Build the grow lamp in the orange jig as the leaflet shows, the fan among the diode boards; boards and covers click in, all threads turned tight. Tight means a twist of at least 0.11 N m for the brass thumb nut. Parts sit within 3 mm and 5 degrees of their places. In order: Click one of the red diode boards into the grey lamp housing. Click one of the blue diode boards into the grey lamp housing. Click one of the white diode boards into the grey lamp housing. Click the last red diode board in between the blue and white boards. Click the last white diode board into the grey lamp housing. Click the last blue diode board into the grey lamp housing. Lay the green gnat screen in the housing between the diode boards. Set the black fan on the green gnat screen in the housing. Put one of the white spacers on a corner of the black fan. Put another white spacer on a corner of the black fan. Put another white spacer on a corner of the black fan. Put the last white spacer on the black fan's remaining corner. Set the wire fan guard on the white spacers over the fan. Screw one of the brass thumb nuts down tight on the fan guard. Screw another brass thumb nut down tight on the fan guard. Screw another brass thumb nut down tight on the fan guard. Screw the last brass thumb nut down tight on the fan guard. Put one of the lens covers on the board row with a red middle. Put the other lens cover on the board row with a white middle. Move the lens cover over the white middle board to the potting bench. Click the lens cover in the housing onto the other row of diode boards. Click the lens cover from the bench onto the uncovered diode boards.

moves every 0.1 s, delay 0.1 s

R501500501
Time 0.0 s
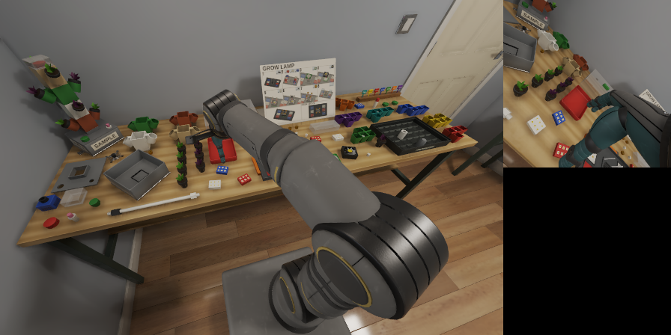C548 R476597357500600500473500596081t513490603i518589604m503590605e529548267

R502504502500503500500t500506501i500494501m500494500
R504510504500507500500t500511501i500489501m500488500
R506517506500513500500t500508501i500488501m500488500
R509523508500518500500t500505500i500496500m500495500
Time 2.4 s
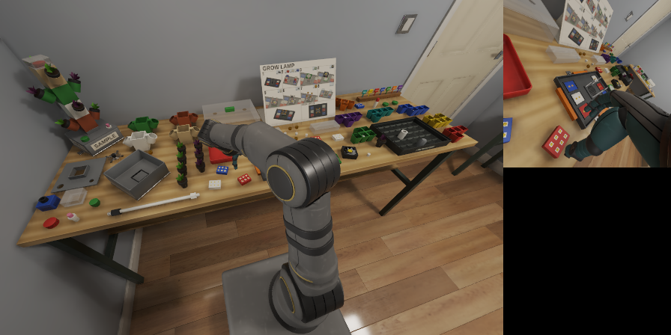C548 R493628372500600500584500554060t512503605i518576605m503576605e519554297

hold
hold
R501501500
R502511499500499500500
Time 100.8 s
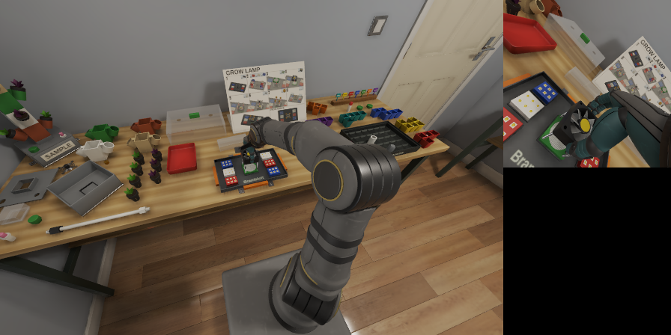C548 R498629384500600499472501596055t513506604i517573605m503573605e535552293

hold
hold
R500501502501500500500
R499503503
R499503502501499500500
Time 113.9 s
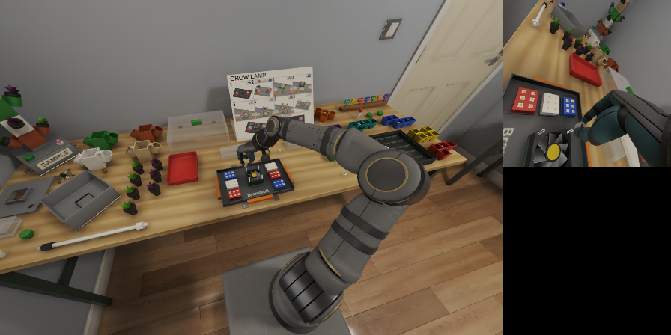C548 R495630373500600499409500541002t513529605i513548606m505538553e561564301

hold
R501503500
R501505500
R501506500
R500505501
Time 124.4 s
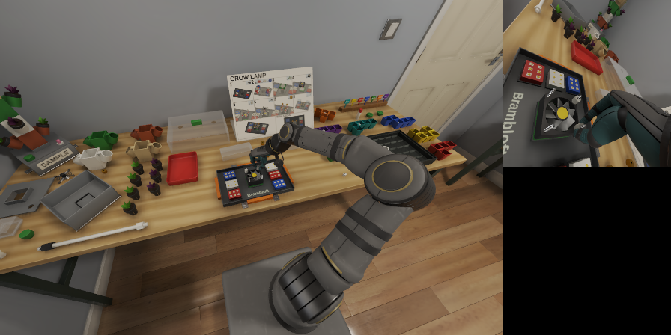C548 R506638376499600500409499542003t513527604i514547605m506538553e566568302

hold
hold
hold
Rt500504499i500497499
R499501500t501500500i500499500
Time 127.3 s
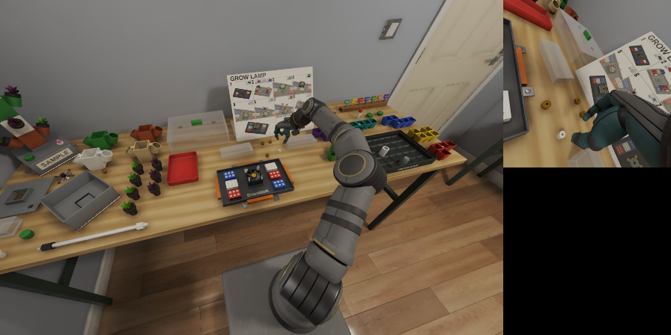C548 R533637413500600500428500569015t512520605i513558605m506536562e562583319

R500532499
R500523499
R500516500
R500509500
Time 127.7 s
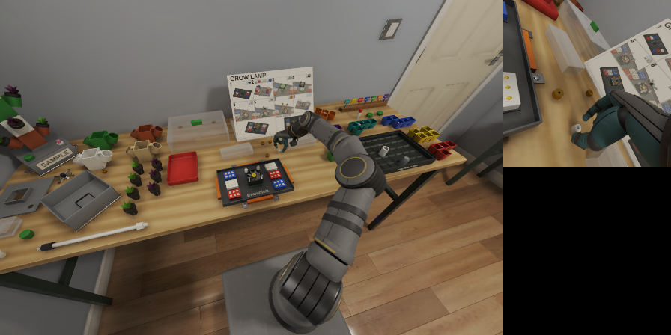C548 R533647413500600500428500569015t512520605i513558605m506536562e564586320

hold
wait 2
R501500500t500504500i500498500
Rt500506500i500496500
Ri500496500
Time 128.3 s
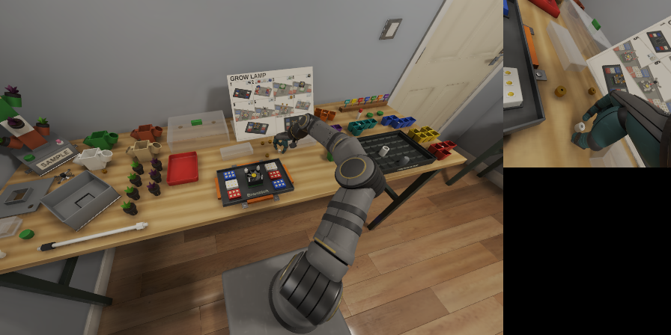C548 R533648413500600500428500569013t513522605i513557605m506536562e564586320

R500500500t500505500i500495500
Rt500505500i500495500
Rt500505500i500495500
Rt500505500i501495500
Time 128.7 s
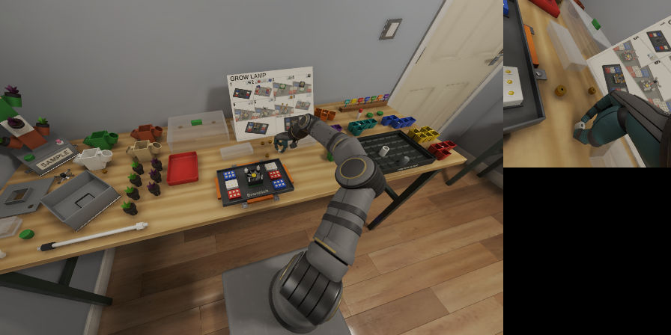C548 R533648413500600500428500569004t513528605i513552605m506536562e564586320

Rt500505500i501495500
Rt500504499i500496499
Rt501508497i501493497m500500498
Ri501493497m500500497
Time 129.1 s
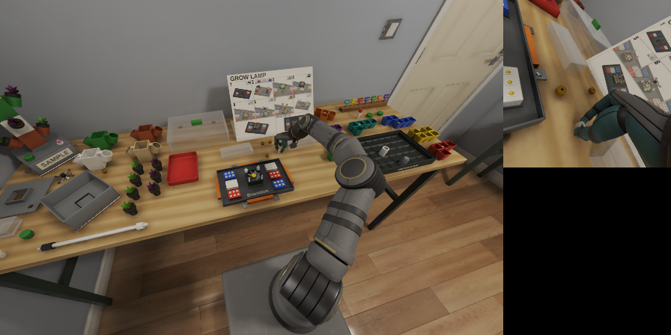C548 R533648413500600500428500569001t513530605i513550606m506537562e564586320

R500498500t501510497i502490497
R500487500m500500497
R500472500m500500497
R499457498500499500500
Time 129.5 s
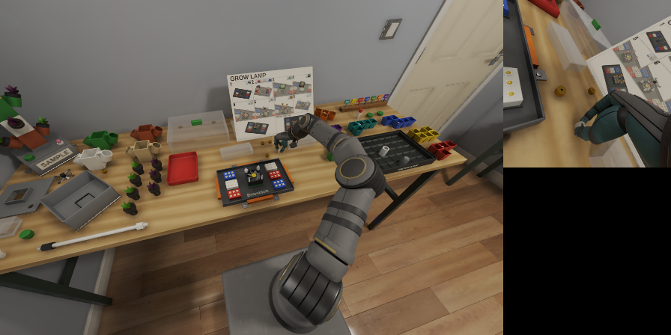C548 R533646413500600500428500569000t513530605i514550606m506537558e563585320

R496449494500498500500
R490449485500494500500i501491497m500500497
R483455475500490500500
R476469464499486500500
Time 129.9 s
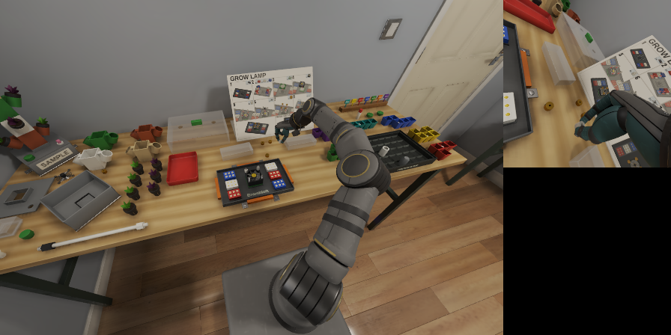C548 R531628409500600500425500566000t513530605i514550606m506537555e562577315

R471483456499483500500e508481476
R468494452499482500500e510485475
R467498450500481501500
R466500450500481501500
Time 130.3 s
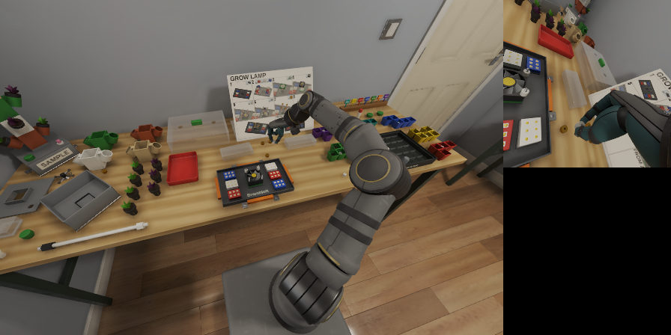C548 R522622396500600500414500552000t513530605i514550606m506537554e564571309

R467500450500480501500
R467500451499480500500
R468501451499481500500
R468505453499482500500
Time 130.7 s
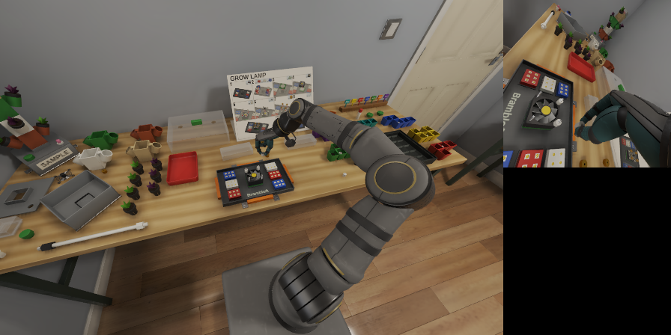C548 R508622375500600501404500527000t513530605i514550606m506537554e566566299

R472511458499484501500
R480517471499488501500
R489521484
R496516494500497500500
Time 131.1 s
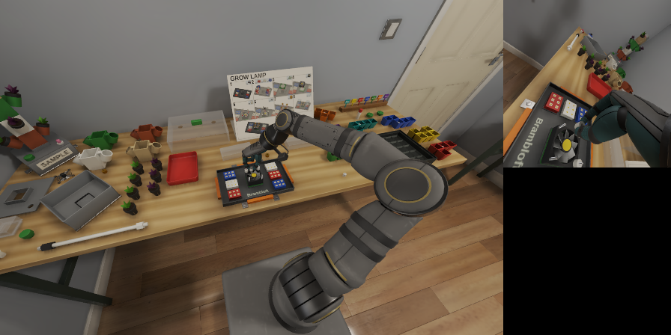C548 R499626362500600500400500509000t513530605i514550606m506537554e567566298

R499509499
hold
R500501501
hold
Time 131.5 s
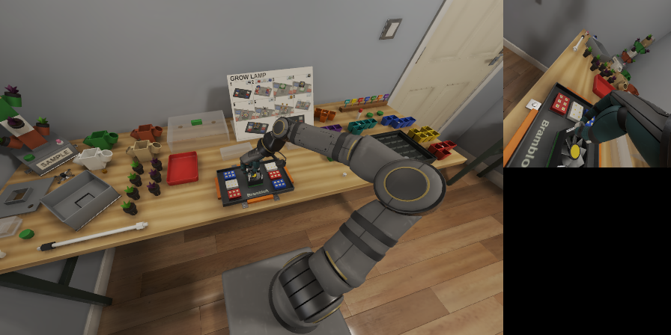C548 R498630361500600500400500507000t513530605i514550606m506537554e567566298

hold
R500503500
R500506500
R499507501
R499505501t502510497m500501499
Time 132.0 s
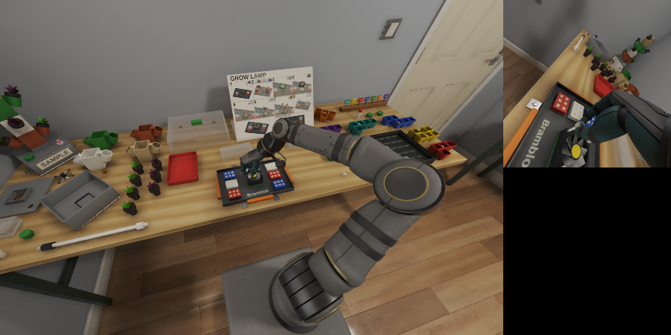C548 R498631361500600500400500507000t513530605i514550606m506537554e567567299

R500504501
R501504500
hold
hold
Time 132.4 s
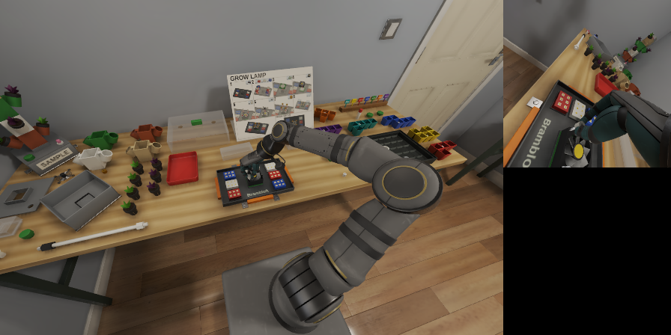C548 R498633361500600500400500507001t513530605i514550606m506538553e568567299

hold
R500505501
R500511501
R500513501
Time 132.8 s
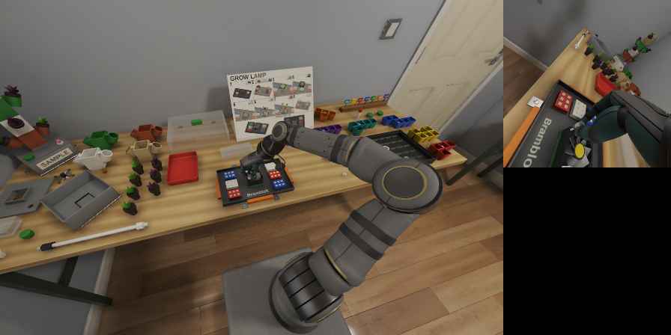C548 R498634361500600500400500507001t513530605i514550606m506538553e568568300

R500511501500501500500
hold
R500503500
hold
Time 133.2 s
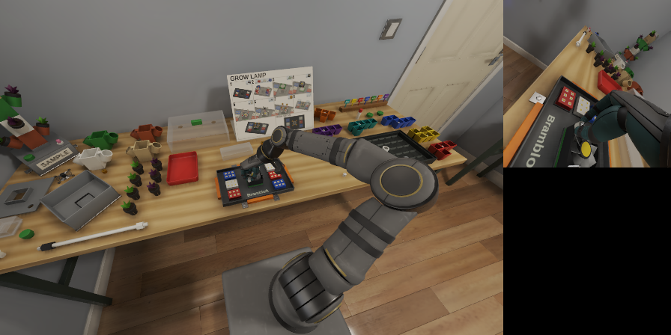C548 R498637361500600500400500508001t513530605i514550606m506538553e568568301

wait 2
Rt501505499i501495499
R500501501t499500500i500499500
R500500501t500499500i500501500
R500497501t500498500i500502500
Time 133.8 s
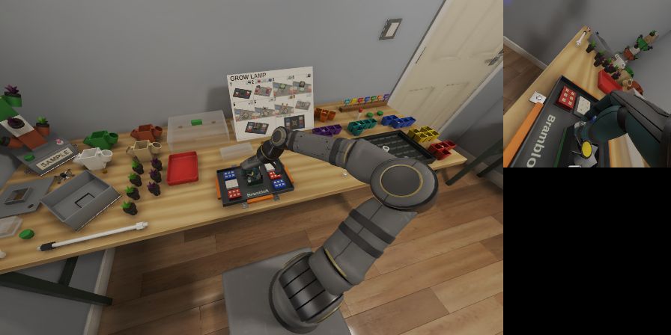C548 R498638361500600500400500508003t513529605i514550606m506538553e568569301

R502484501t500498500
R506471501500501500500t500497500i499503500
R520462503500504500500t500492499i499507499m500499503
R536463506499507500500i499507499m500498504
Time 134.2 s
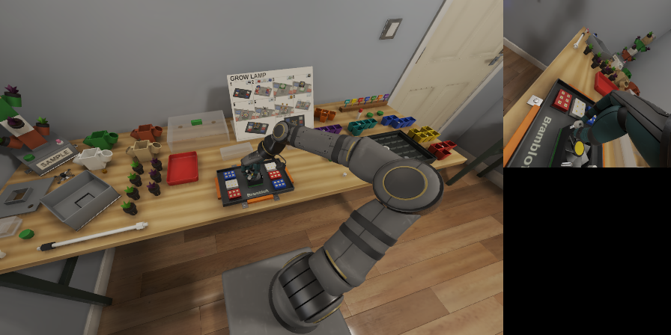C548 R501629361500600501400500510007t513526605i513554606m506538554e568566297

R551475509499510500500i500504499m500499507
R560488511499512500500
R564497512500513500500m499501505
R565499512500513500500
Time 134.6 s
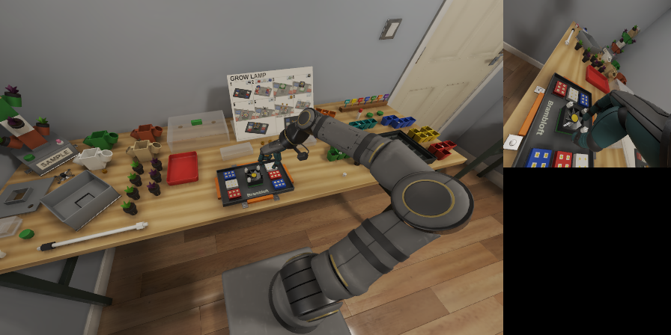C548 R521623365499600500403499524014t513520604i513558605m506536560e572566288

R565500512500513499500
R565501512500513499500m500500501
R565501512500513499500
R564500511500514500500e512511496
